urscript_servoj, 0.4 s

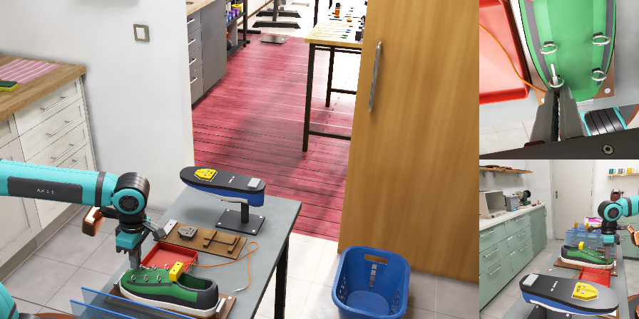R joints -33 -20 121 0 83 -162, 374 200 936, -5 -3 -100, 25 -97 2, 4. Camera 1139 -560 1851, -44 75 -50, 86 50 0
servoj([-0.5686, -0.3569, 2.1058, 0.0001, 1.4462, -2.8235])
rq_move(245)

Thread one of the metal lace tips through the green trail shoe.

servoj([-0.5654, -0.3529, 2.1032, -0.0001, 1.4455, -2.8267])
rq_move(210)
